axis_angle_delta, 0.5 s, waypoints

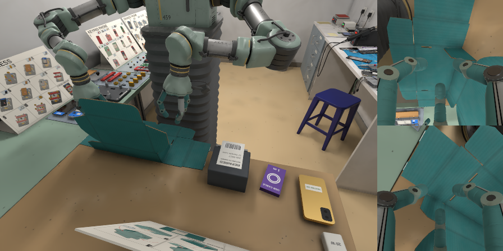R 471 -232 111, 0 2 -100, -12 99 2, 43, tips 0 -30 147, 25 15 147, -26 15 147. L 447 95 155, 13 -14 -98, 80 60 2, 44, tips 0 30 147, 26 -15 147, -26 -15 147. Base. Camera 984 330 555, -75 -26 -61, -29 95 -4

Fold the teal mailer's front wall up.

right position: 0.9 8.3 -1.3; rotation: -0.03 -0.01 1.00 50.4; gripper: 4.4; thumb: 0.0 0.1 0.0; index: 0.0 0.0 0.0; middle: -0.1 0.0 0.1
left position: -8.8 -2.5 -6.7; rotation: 0.09 -0.52 0.85 25.0; gripper: 4.4; thumb: 0.0 -0.1 0.0; index: 0.0 0.0 0.0; middle: 0.0 0.0 0.0
base: 0.0 0.0 0.0
